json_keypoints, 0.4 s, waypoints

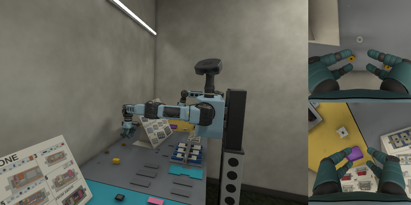R 314 -479 160, 16 -7 -99, 43 90 0, 34, tips 19 -25 131, 19 25 131, -19 25 131, -19 -25 131. L 593 76 77, 0 0 -100, -1 100 0, 28, tips 19 22 109, 19 -22 109, -19 -22 109, -19 22 109. Base. Camera 44 1127 521, 32 -94 -15, -95 -32 2
{"right": {"points": [294.9, -470.1, 278.1, 302.1, -502.9, 159.8, 325.2, -454.6, 159.9], "thumb": [18.6, -25.0, 130.7], "index": [18.6, 24.7, 131.0], "middle": [-18.6, 24.9, 131.2], "ring": [-18.6, -25.2, 130.7]}, "left": {"points": [592.7, 76.1, 196.7, 592.3, 100.4, 76.7, 592.8, 52.3, 76.6], "thumb": [18.6, 22.2, 108.7], "index": [18.6, -22.1, 109.2], "middle": [-18.6, -22.2, 109.2], "ring": [-18.6, 22.2, 109.4]}, "base": [0.0, 0.0, 0.000]}

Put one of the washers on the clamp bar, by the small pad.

{"right": {"points": [294.9, -470.1, 278.0, 302.2, -503.2, 159.7, 325.4, -454.6, 159.8], "thumb": [18.6, -24.7, 130.6], "index": [18.6, 24.4, 130.7], "middle": [-18.6, 25.2, 131.2], "ring": [-18.6, -25.5, 130.8]}, "left": {"points": [592.4, 77.3, 111.5, 591.9, 101.8, -8.4, 592.5, 53.5, -8.6], "thumb": [18.6, 22.5, 108.8], "index": [18.6, -22.0, 108.8], "middle": [-18.6, -22.5, 109.4], "ring": [-18.6, 22.5, 109.2]}, "base": [0.1, 0.0, 0.000]}
